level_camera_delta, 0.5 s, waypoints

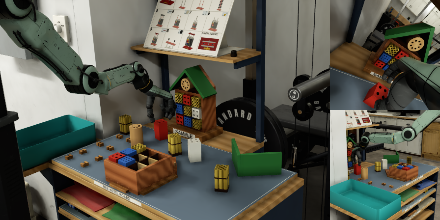R -57 655 1865, 0 100 0, 87 0 50, 60, tips 19 17 149, 31 95 150, 8 96 150, -13 48 79. Base. Camera 1473, -2 32 95, 100 6 0

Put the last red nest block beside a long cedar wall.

R500519499500500500481t500509500i500489500m500488500r500500500 B500500500
